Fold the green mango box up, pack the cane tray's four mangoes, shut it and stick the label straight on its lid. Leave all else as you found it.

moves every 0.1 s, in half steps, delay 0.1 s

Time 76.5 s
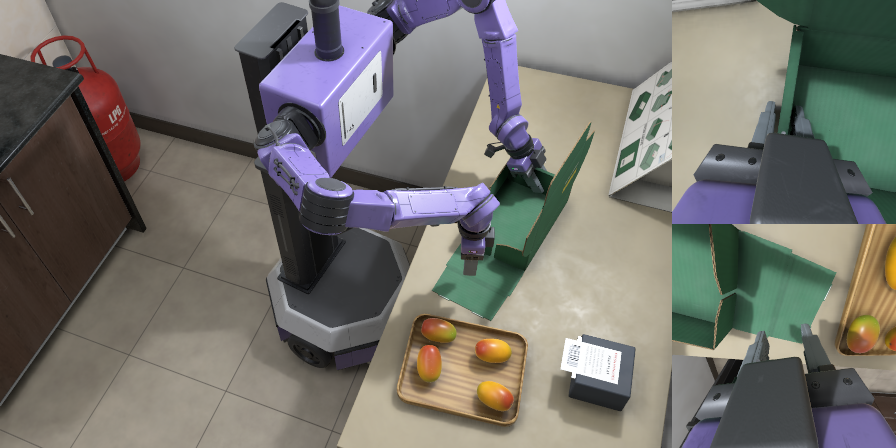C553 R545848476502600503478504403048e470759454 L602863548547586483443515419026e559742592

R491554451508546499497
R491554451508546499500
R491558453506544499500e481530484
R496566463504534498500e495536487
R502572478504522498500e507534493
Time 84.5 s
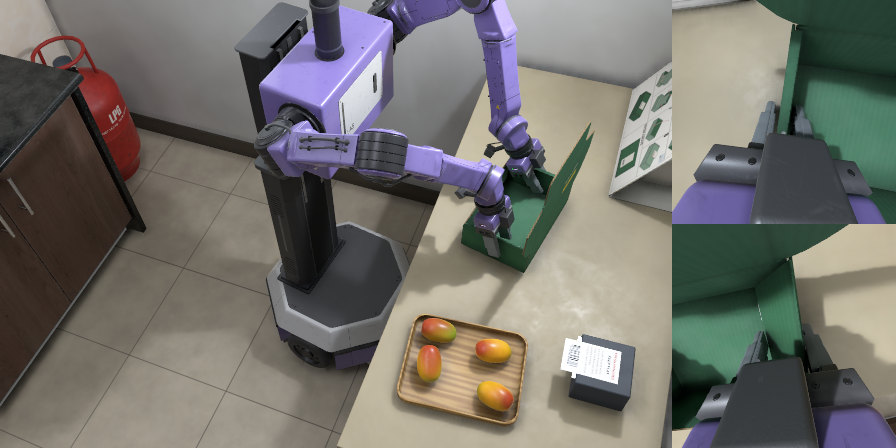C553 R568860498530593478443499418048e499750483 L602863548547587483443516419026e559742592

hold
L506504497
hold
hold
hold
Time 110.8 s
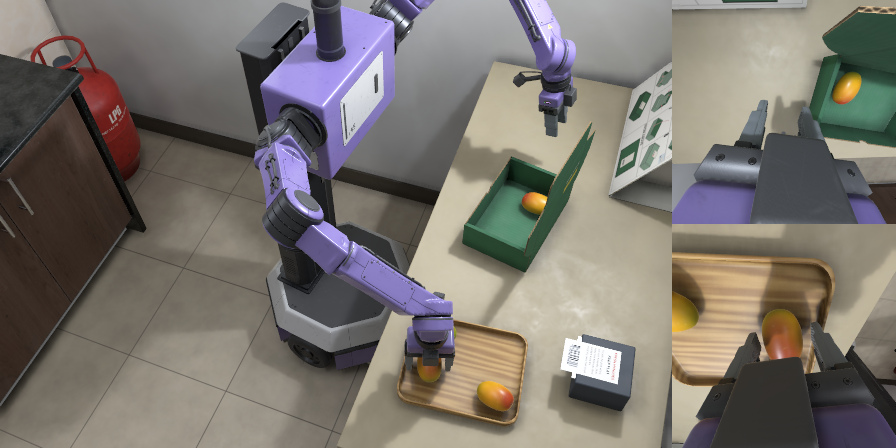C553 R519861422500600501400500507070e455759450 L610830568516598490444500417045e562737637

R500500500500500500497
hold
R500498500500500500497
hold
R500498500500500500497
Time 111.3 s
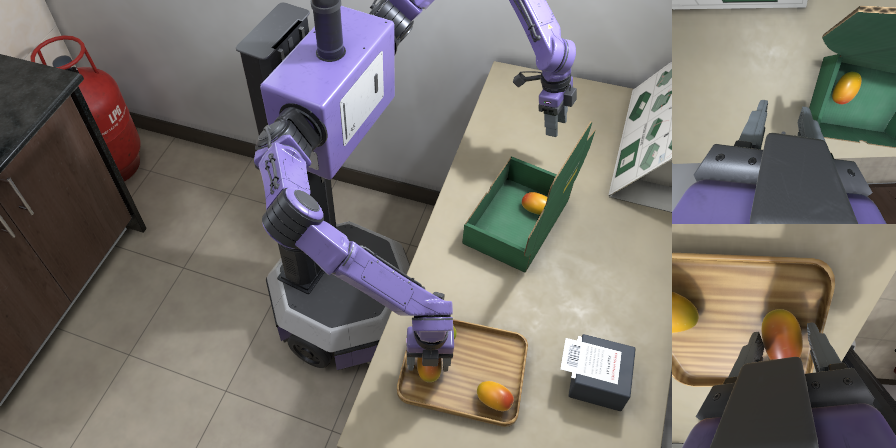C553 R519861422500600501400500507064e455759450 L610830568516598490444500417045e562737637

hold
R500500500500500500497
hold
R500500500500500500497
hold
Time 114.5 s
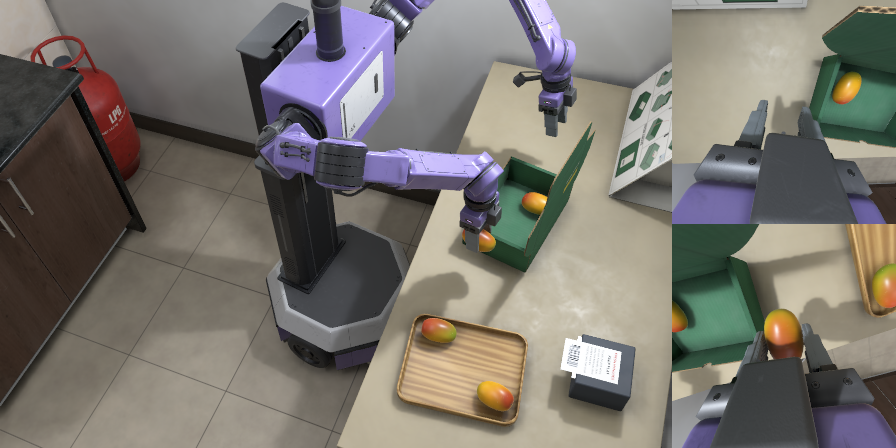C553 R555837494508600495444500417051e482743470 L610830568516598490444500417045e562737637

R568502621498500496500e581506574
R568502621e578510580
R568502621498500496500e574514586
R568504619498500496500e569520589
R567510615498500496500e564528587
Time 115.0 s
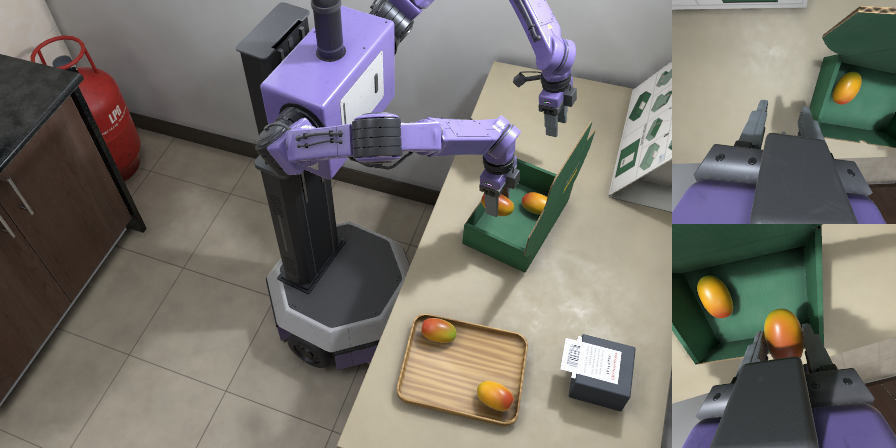C553 R570838519509599493445499417051e499745487 L610830568516598490444500417045e562737637

R555536590e557540572
R542566561e549552553
R527600527500502496500e543562534
R518614506e536568520
R508596497
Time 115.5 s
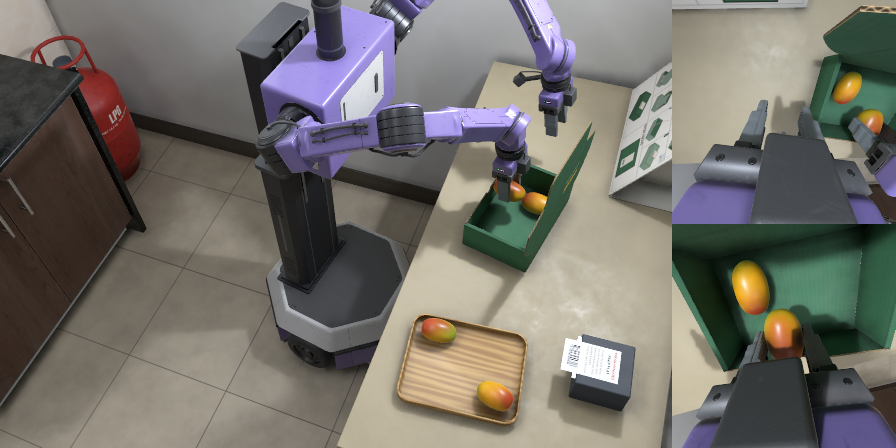C553 R578853532511599493444500417051e510756499 L610830568516598490444500417045e562737637

R505564494500500498500
R503530494
R500512496500500498512
hold
hold
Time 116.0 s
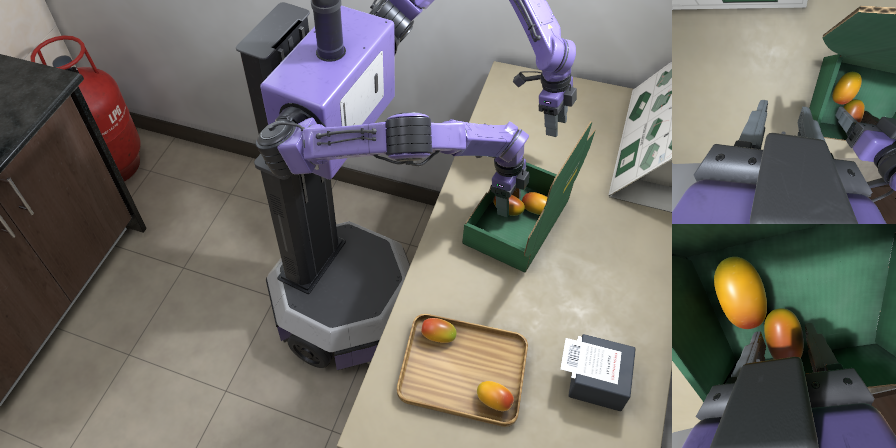C553 R579861532512599493444501417063e511761500 L610830568516598490444500417045e562737637

hold
R500500500
hold
hold
hold
R496456502
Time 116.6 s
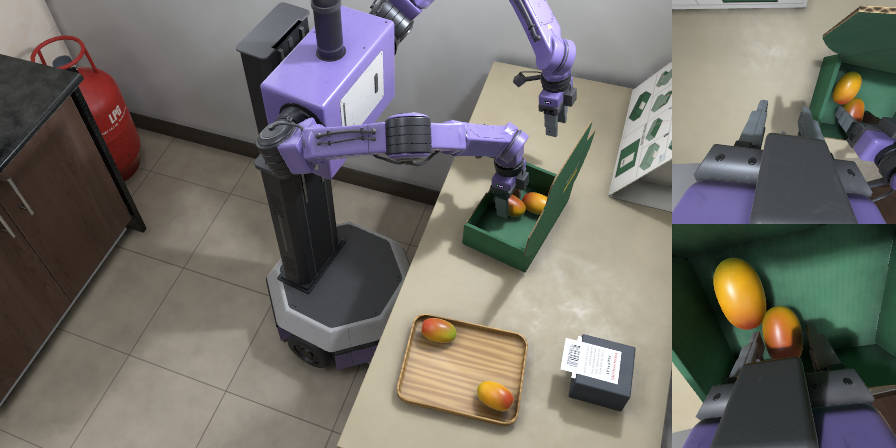C553 R579861532512599493444501417063e511761500 L610830568516598490444500417045e562737637

R492412503
R488380499e466430482
R481382488500500502500e460436474
R466412456e454446453
R451448423502500504500e446456434
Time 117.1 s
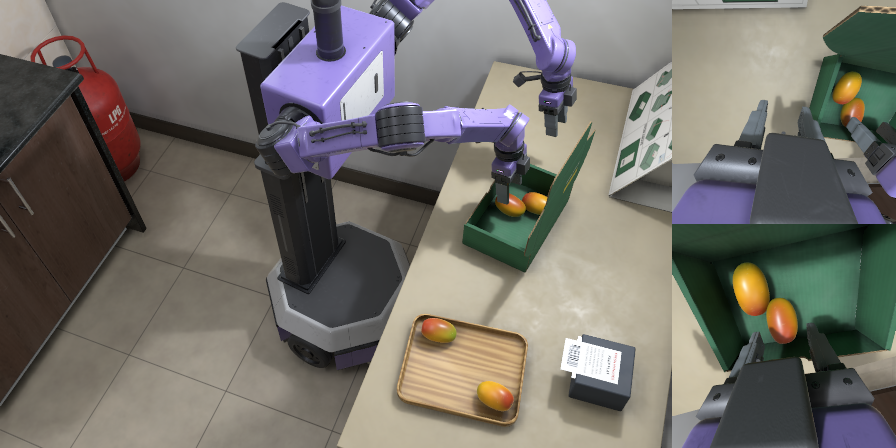C553 R577843531512599493444501417063e505749496 L610830568516598489444500417045e562737637

R440476397e440466420
R433490385502500504503e432476413
R430494380502500504500e428482412
R428496380501500506500e424488416
R430496380e420494420
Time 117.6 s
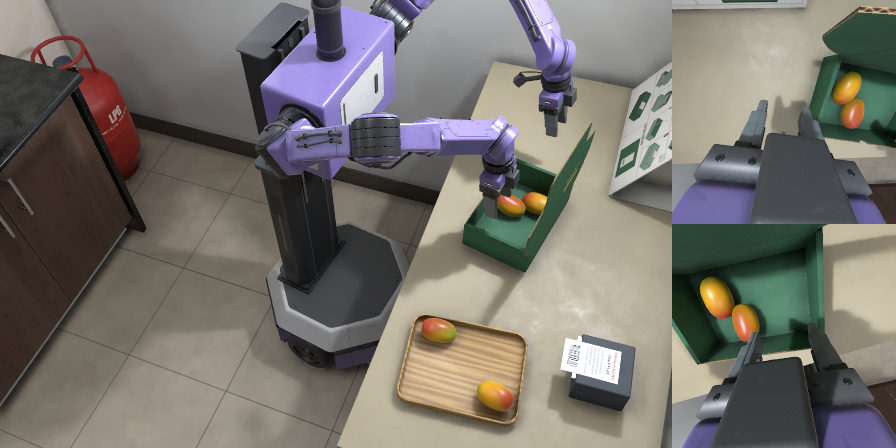C553 R563838507510599494445501417066e490743478 L610830568516598489444500417045e562737637

R430498378503500506503
R428500378503494506500
R428500378503488506500e411516429
R428502380503478506500e408524431
R428502380503472508504e410534437
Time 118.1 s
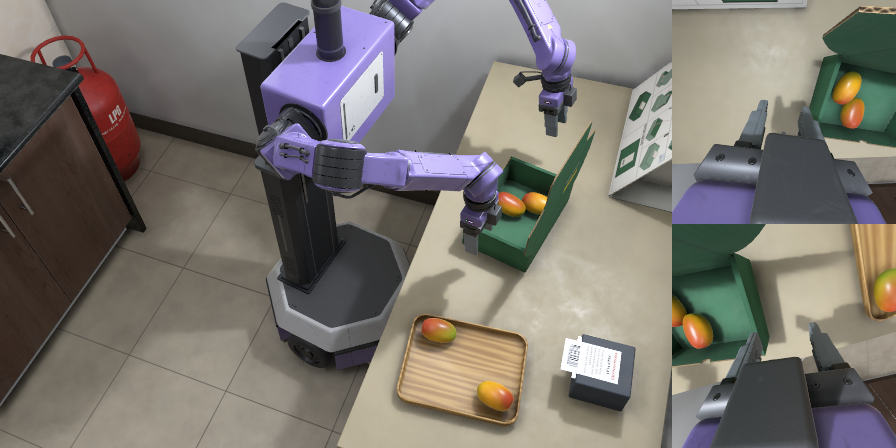C553 R548837481507600497450501414069e472745462 L610830568516598489444500417045e562737637

R428504380503466508500e411538443
R428506380501464510500e414542451
R430510380501464508500
R429520384501468508503
R434540393501478506500
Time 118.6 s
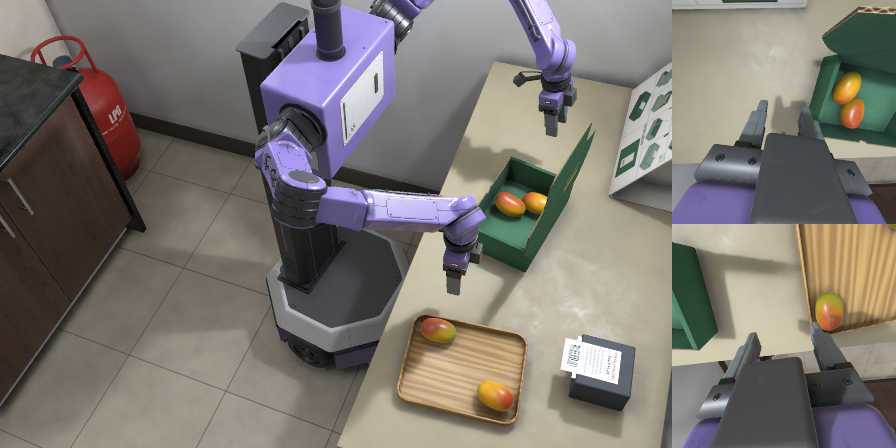C553 R534838456502600500472501404076e454753452 L610830568516598490444500417045e562737637

R441560408501486506500e454550475
R458552437500494504500e472538483
R477532468
hold
hold
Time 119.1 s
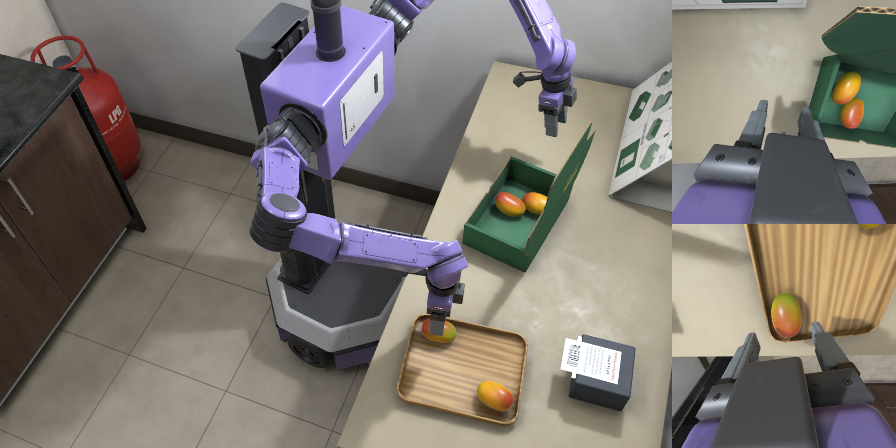C553 R526847444500600501478500402076e448760449 L610830567516598490444500417045e562737637

hold
hold
R498528498
R498556496500498500500
R498574496
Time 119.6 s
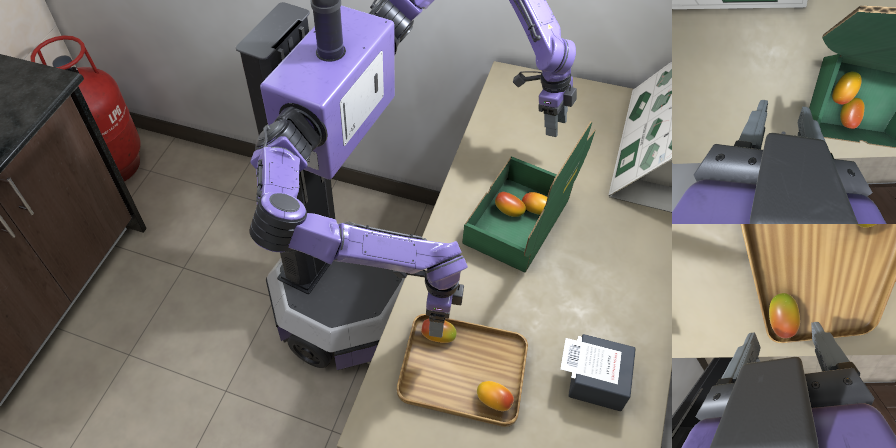C553 R525849444500600500478500402076e449761448 L610830568516598490444500417045e562737637

R501568494
R500550498500498498500
R500530498
R498514500
hold
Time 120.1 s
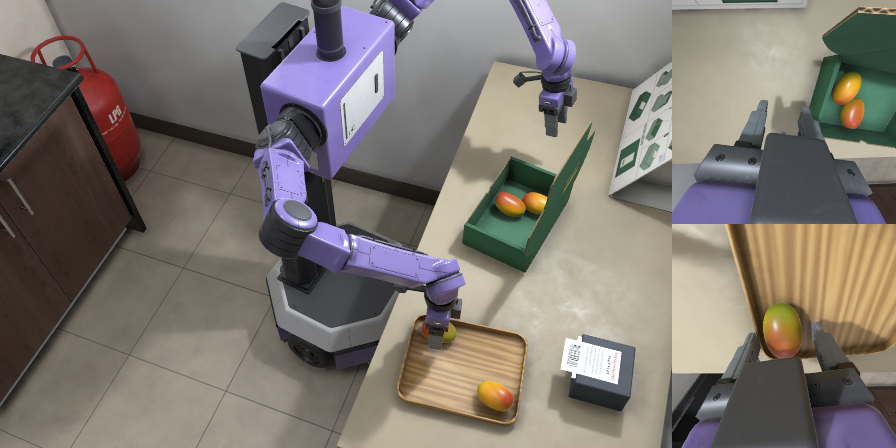C553 R525861443500600500480500402076e452764448 L610830568516598490444500417045e562737637

hold
hold
R500500500500500500497
hold
R500500500500500500497
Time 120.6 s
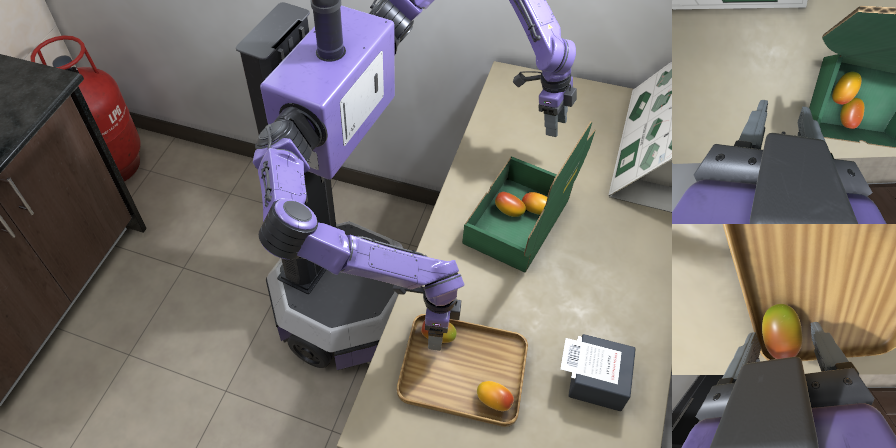C553 R525861443500600500480500402073e452764448 L610830568516598490444500417045e562737637

hold
R500500500500500500497
hold
R500500500500500500497
hold
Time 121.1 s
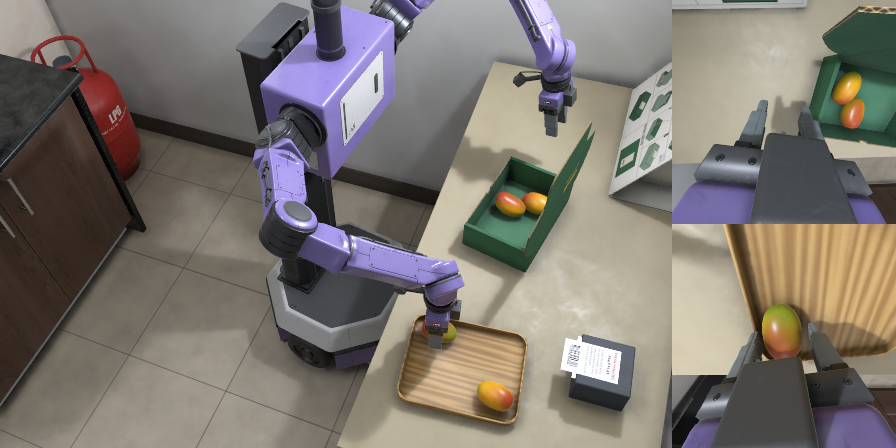C553 R525861443500600500480500402064e452764448 L610830568516598490444500417045e562737637

R500500500500500500497
hold
R500500502500500500497
hold
R500498500500500500497
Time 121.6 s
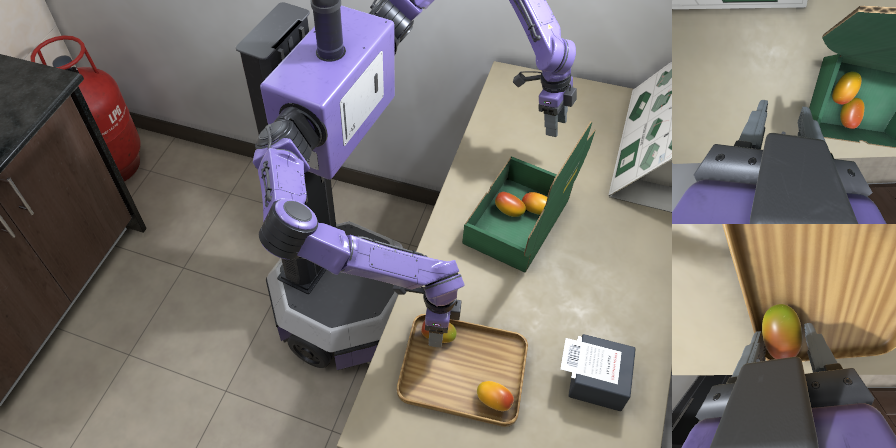C553 R525861443500600500480500402058e452764448 L610830568516598490444500417045e562737637

R500498500
R500500500500500500497
R500500500
R500500500500500500497
hold
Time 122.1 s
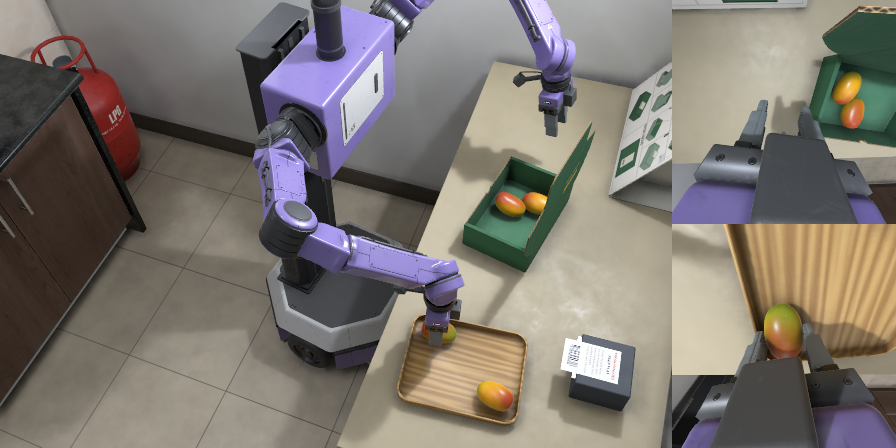C553 R525861443500600500480500402051e452764448 L610830568516598490444500417045e562737637

hold
R500456502500500500497e484488502
R503416506500502500500e473476505
R517398528498508498500e483462510
R533412556498514498500e509458515
R550438585498522496500
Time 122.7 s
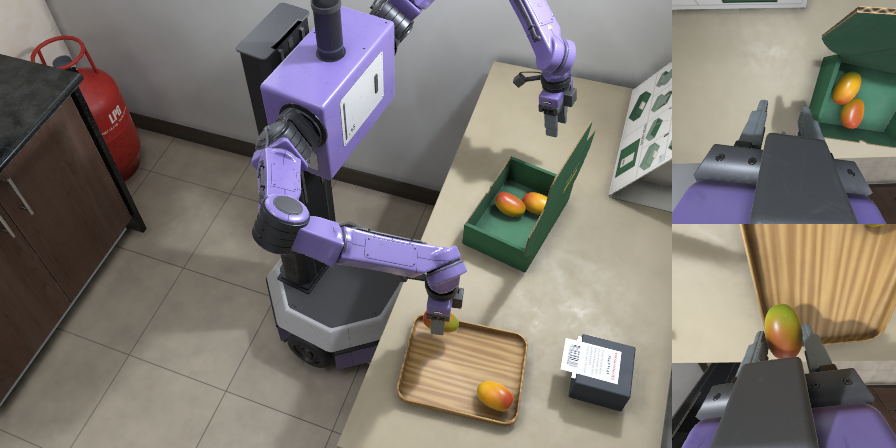C553 R529846449501600500475500403050e450759449 L609830567516598490444500417045e562737637

R562460603498526496500
R567472613499530494500e573452533
R569476617497530494500e578454540
R570474620497530494500e582458546
R571476618499530494500
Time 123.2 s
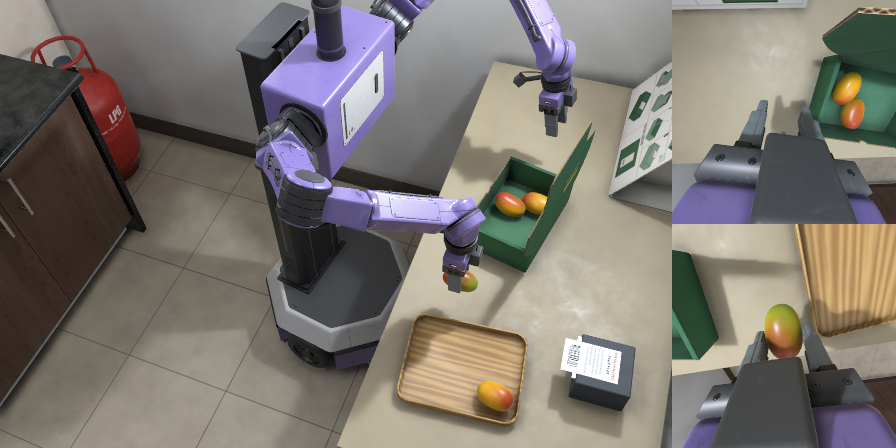C553 R543840472505600496455499411050e465749456 L610830568516598490444500417045e562737637

R577480614499526494500
R584486609499520494500e592476566
R590492604499512494500e594492568
R597498598499506494500e594506568
R601502597499502494500e593518572
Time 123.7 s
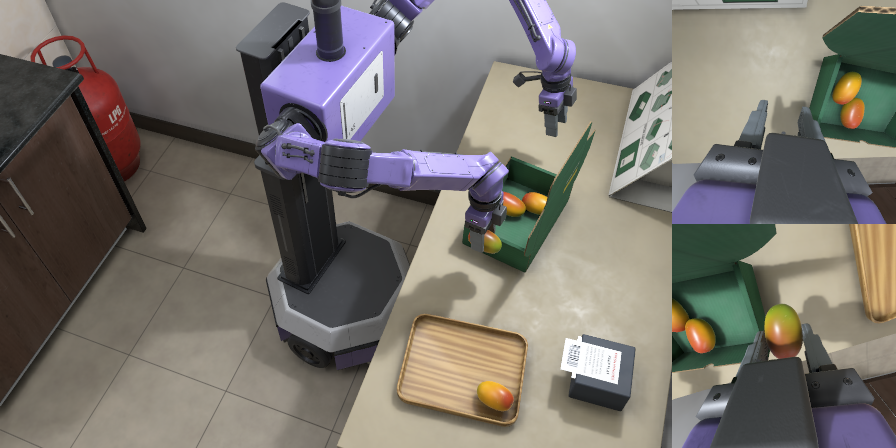C553 R559838493507600495444500417050e484745470 L610830568516598490444500417045e562737637

R605504595499500494500e593526576
R605504593497500494500e589534579
R602510589
R582536568
R560566546498498496500
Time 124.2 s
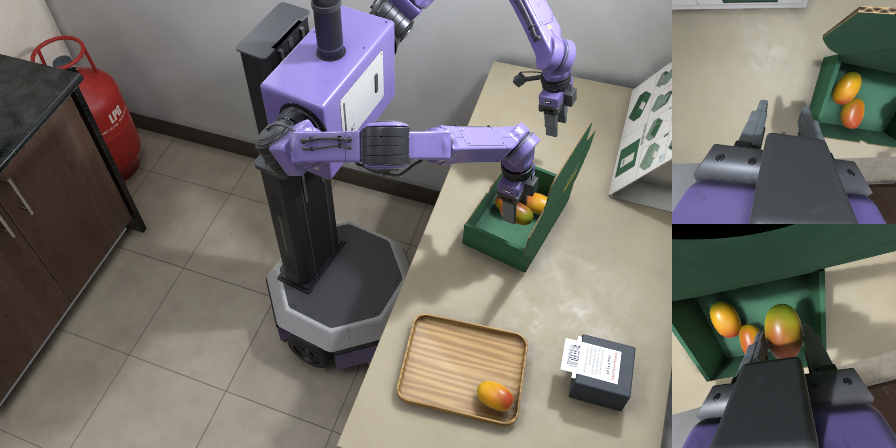C553 R581841513510599493444499417050e503752487 L610830568516598490444500417045e562737637

R536600520
R522614502e533574513
R511596495e522560504
R507564495
R502530496500500498500
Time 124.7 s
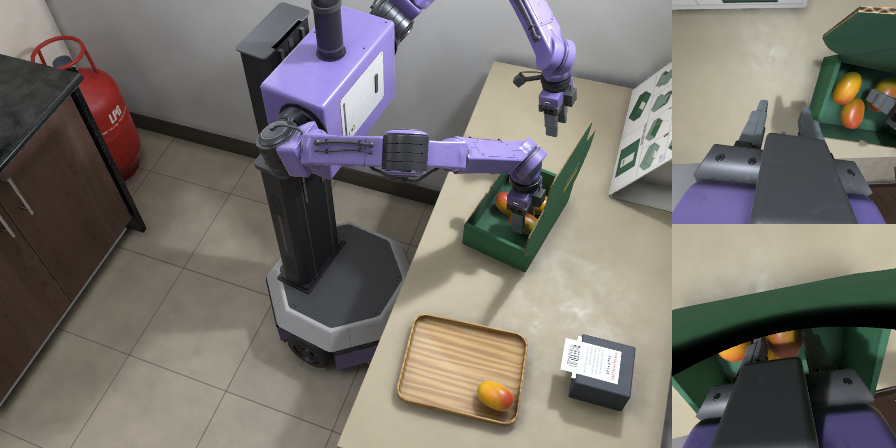C553 R585860514511599492444500417050e510765492 L610830567516598490444500417045e562737637

R500514498500500498512
hold
hold
R500500498
hold
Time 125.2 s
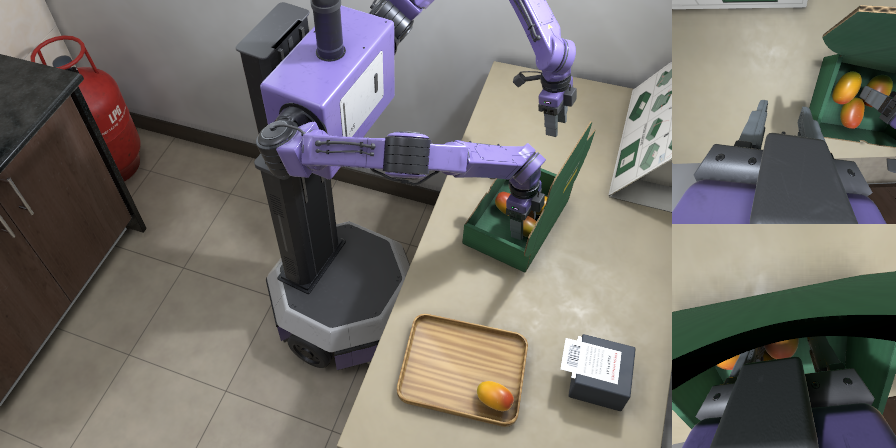C553 R585861514511599492444500417062e510766492 L610830568516598490444500417045e562737637

hold
hold
R496454502
R492408503
R486378499e466428482
